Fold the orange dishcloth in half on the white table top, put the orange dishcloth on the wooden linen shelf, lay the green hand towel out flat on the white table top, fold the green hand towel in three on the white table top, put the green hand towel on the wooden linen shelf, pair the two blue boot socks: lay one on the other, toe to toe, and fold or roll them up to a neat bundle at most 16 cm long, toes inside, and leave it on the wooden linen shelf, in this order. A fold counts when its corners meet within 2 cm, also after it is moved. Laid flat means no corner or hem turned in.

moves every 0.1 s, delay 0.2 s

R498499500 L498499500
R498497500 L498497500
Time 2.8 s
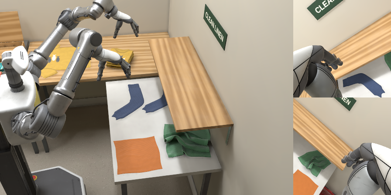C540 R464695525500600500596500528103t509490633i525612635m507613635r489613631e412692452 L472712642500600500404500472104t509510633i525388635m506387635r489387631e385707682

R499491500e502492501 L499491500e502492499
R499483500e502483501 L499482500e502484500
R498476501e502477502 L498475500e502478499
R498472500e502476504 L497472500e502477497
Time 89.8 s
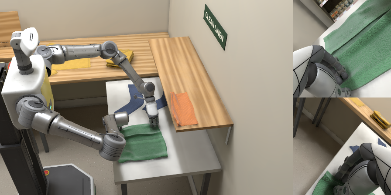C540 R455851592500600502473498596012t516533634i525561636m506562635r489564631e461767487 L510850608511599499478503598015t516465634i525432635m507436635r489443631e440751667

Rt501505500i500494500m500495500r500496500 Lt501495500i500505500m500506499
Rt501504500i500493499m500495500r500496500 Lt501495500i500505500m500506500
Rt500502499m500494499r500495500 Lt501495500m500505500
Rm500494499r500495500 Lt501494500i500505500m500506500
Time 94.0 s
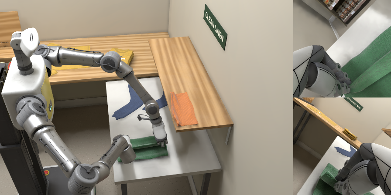C540 R466841548494592539486461591000t517540635i522556636m507557636r489552631e436763441 L521841557517595524474481595000t517460635i526448635m510442638r489449631e451735612

Rt503526489 Lt504471488
Rt503526490 Lt504471488
Rt503526490 Lt504471488
Rt503526490 Lt504471488i494512494
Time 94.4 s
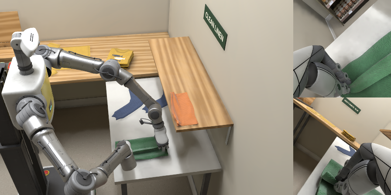C540 R466845545493591542487458590000t517540634i522556636m507557636r489552631e431770439 L522844554513596526474478594000t517460635i527448635m510442638r489449631e449745607

Rt503526489 Lt504471488
R499499501t503526489 L498499502t504471488i495513494
R498499502t503526489 Lt504471488
Rt503526489 Lt504471488
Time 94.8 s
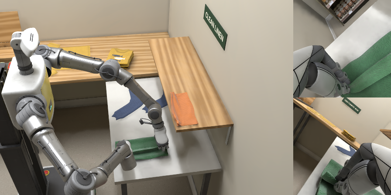C540 R466845545493591542487458590000t517540635i522556636m507557636r489552631e431769439 L522844554514596526474478594000t517460635i524446635m510442638r489449631e449745607

Rt503526489 Lt504471488
Rt503526489 Lt504471488i493511495
Rt503525490 Lt504471488m496514493
R499499500t501517493i500490496m499498497r500506501 Lt502481492i495505498m497506495r500493501
Rt499497498i503510500m500513499r499520502 L498499500t499502498i499487502m499489498r500484501
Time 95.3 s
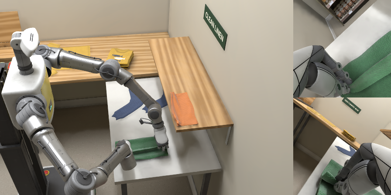C540 R466845546493591542487458590000t517540635i522556636m507557636r489552631e432769439 L522844554514596526474478594000t517460635i527448635m510442638r489449631e449745607

R499498499t497482500i502522501m500520500r500529500 L498498500t497519499i500474501m499478498r500472502
Rt496478500i501526499m500524500 L498498500t496523499i499475500m499474499r500475499e500512501
R499498499t497480501i500521499r500512498 L499498500t497521500i499479498m499483499
Rt499492500i500509499m500508500r500506499 L499498500t499509500i499491499m499494499r500493498
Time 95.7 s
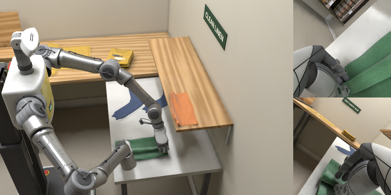C540 R466845545493591542487458590022t515532634i525569637m507571636r488574632e431769439 L522844554514596526474478594022t516467634i526431637m507428636r489428633e449745607

R499498501496499499500i500502500m500502500r500503500e509490504 L498498500499500500500
R499499503491499498500 L498498502r500499500
R499498505488500498500 L498499504498500500500e500510507
R498498505489500498500 Le499511507
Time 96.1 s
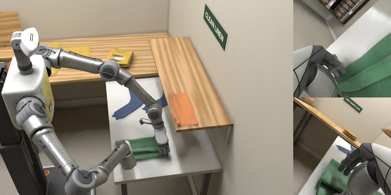C540 R466845545494592538486461591048t513519634i525583636m507583635r489583631e432768439 L522844553514596525474479594049t513482634i525417636m506417635r489417631e449747608

R498498503493500498500 L498499503499500500500
R498498501497500499500
R499499500
hold
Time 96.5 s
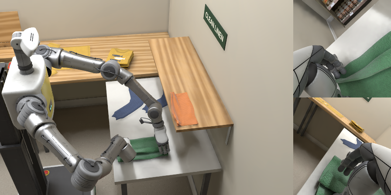C540 R466845546496597526485474595048t513519634i525583636m507583635r489584631e439758443 L522844554514596524475480595049t513482634i525417636m506417635r489417631e449748611

hold
hold
hold
L498499501
hold
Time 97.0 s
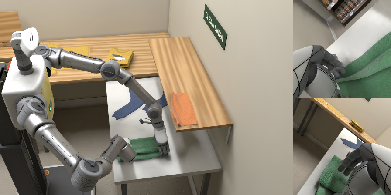C540 R466845545496597526485474595048t513519634i525583636m507583635r489584631e440757443 L522844554513596524475480595049t513482634i525417636m506417635r489417631e449748611

L498499501499500500500
R500499503496500500500 L494498502496501501500
R502498506491500499500 L489497502492501502500e502507521
R504497510486500498500 L485497504487501503500
R505498511484500497500 L482497504484502503500
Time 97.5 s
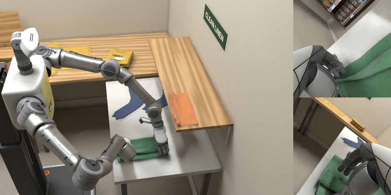C540 R467845546496597522485478596048t513519634i525583636m507583635r489584631e441756444 L521844554513597520476484596049t513482634i525417636m506417635r489417631e450748612

R506502508483500497500e522485526 L481499500482502502500
R505507502483500497500e518493524 L482503495483502500500
R505505494489500498500e509495512 L489503491489501499500
R503499488496501499500 L496500488495500500500
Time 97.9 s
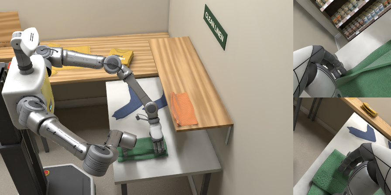C540 R470846548500600498484502599048t513519634i525583636m507583635r489584631e450748453 L513844553510599497478505597049t513482634i525417636m506417635r489417631e450752629

R502494484 L499496486
R500492484 L500494486
R501490486 L501492489
R501489489 L500492491
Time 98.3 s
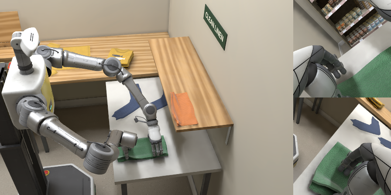C540 R471845542501600492485508599048t513519634i525583636m507583635r489584631e451745454 L512844547510599490479512597049t513482634i525417636m506417635r489417631e449757631

R500492493 L499495495
L499497499
hold
hold
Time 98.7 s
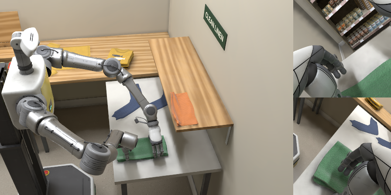C540 R472842538501600492485508599048t513519634i525583636m507583635r489584631e449742450 L513842544510599490479512597049t513482634i525417636m506417635r489417631e449756628

R490499506503500500500 L508499510504501500500
R481499512507500501500 L517500518508501500500
R475504514510500501500 L521504522510501500500
R476510514511500501500 L520510522510501500500
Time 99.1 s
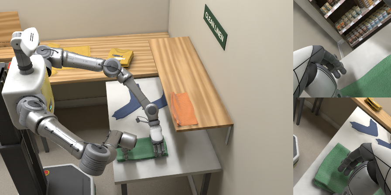C540 R470842540501600495485505599048t513519634i525583636m507583635r489584631e448742450 L516842547510599493479509597049t513482634i525417636m506417635r489417631e449756627

R484517510507500501500 L512515514507501500500
R494519505 L503517505
R498513502 L499512502
hold
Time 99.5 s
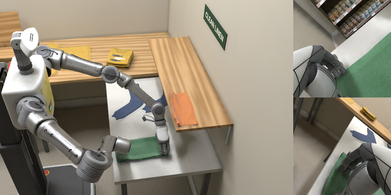C540 R462847544499600507485493599048t513519634i525583636m507583635r489584631e446749447 L523847554509599505481497598048t513482634i525417636m506417635r489417631e448761617

Lt500499500
Lm501499501
R498501501t500499500i500502500m500502500r500501500 L497500502t500501500i500498500m501497501r500498500
R498494501t499495500i500506500m500506500r500505500 L497494502501500498500t499505500i500494500m501493501r500495500
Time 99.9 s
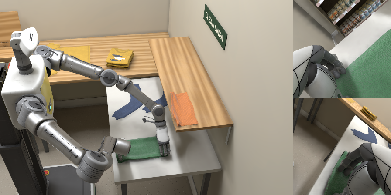C540 R462849544499600507485493599047t513519634i525582636m507583635r489584631e446751448 L523849554510599504481498598048t513481634i525417635m506418635r489417631e446765615

R498486500t499494500i500507500m499507500 L497486501501500497500t499506500m500493500
R500477500500506500500t499493500i500506500 L495476500501500495500i499494500m500494500
R502472499499513500500t500497500i500501500m500501500r500501500 L493472499500500494500t500502500i500498500m500498500
R502478498498521501500t500501500m500499500 L491477498499499496500i500501500m500501500
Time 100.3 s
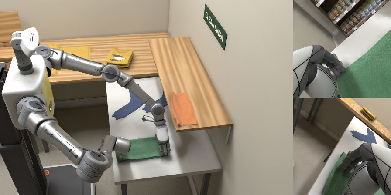C540 R462845544499600506486493599058t513514634i525588636m506588635r489588631e445750447 L523845554513599505481497598058t513486634i525412635m507411636r489412631e448760618

R505486497498527501500t500502500 L490485497499499498500t500499500
R508490496498530500500i500499500m500499500 L490491497499499499500m500502500
R509490496498532500500 L490491496499499499500
R508490497498532500500 L491491497498499499500
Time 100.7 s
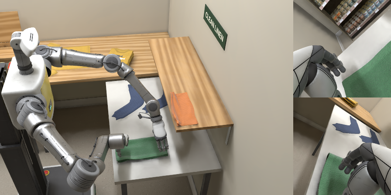C540 R465837543499600504519497598058t513514634i525588636m506588635r489588631e437754440 L520837552519598505480499598059t512486634i525412635m507411636r489412631e451747625

R507490498498532500500 L491491497
R506493498498531501500 L492493498499499499500
R505497499499531502500 L495495499
R505500499499531503500e501524512 L497498500499500501500
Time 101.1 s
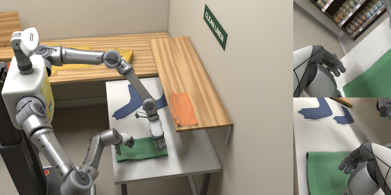C540 R468833541499600501562500579057t513514634i525588636m506588635r489588631e429767437 L517834551520598504478501598058t513486634i525412635m507412636r489412631e451742628

R504502499500531504500e504522515 L498499500
R503502500500531504500 L498500500500499501500
R503502500500531504500 L497500500500499501500
R503502500500531505500
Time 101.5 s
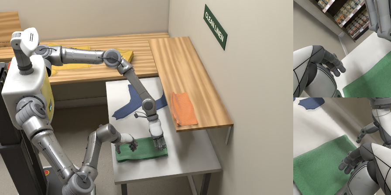C540 R471833540494600503590504543057t513514634i525588636m506588635r489588631e429777441 L516833550519598503477502597058t513486634i525412635m507412636r489412631e451741629

R502502500500531505500 L498499501499499501500
R503502500500531504500
R503502499500531504500e508518525 L498500501
R502502499500530505500 L498500501500500501500
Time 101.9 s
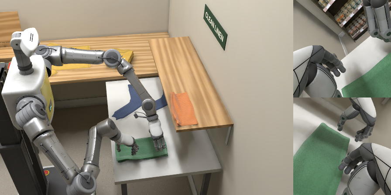C540 R472834540490599508599511499057t513514634i525588636m506588635r489588631e430787449 L515833550518598503476502597058t513486634i525412635m507412636r489412631e451741628

R502503500499530505500 L497500501500499501500
R502503500499531505500e510512526 L498499501500499501500
R502502500500530505500e516497519 L498499501
R502501500500524504500e518489512
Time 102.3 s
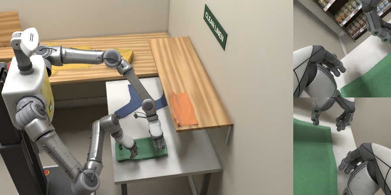C540 R474835539488598515588517455057t513514634i525588636m506588635r489588631e432795458 L515834550516599503475502597058t513486634i525412635m507412636r489412631e451741628

R501501500499517503500e515490509
R500499500499509501500
R499498501
hold
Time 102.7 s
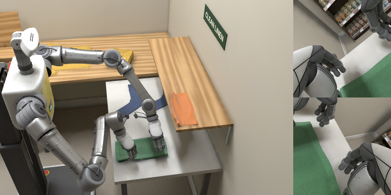C540 R475836539489598518568521430057t513514634i525588636m506588635r489588631e437793464 L515834550516599503475501597058t513486634i525412635m507412636r489412631e451741628

hold
R496509500497500498500e504495501 L503511500502499505500
R493519499494500495500e507492502 L508522500503499509500
R492526499493500494500e510490504 L509529498504499510500
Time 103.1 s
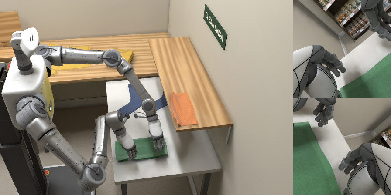C540 R475836539489598518567520429057t513514634i525588636m506588635r489588631e438793464 L515834550515599503475501597058t513486634i525412635m507412636r489412631e451741628

R493527499494501494500e507496506 L508530499504499508500e486556461
R495524499e501503505 L503525499e485553470
R497517501499500499500 L499517501501500501500e486539481
R498509501 L497508502e491522488
